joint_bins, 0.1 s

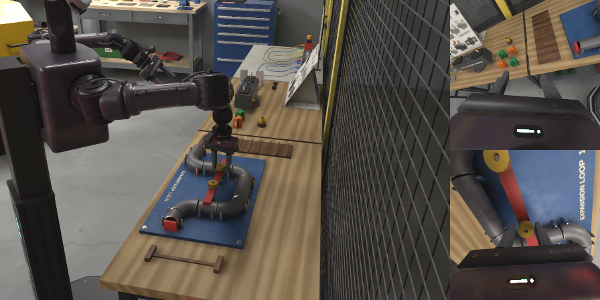R joints 101 38 -116 97 -70 7 118, 493 -187 76, 0 0 -100, -50 86 0, 42. L joints 72 90 -70 113 -42 6 -128, 556 334 237, 66 -39 -64, -73 -54 -42, 67. Torso joints 744. Base. Camera -247 -1292 818, 50 74 -45, 83 -55 2

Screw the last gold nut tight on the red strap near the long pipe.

131 127 124 129 131 130 87 97 128 128 128 128 128 128 128 155 128 128 128 128
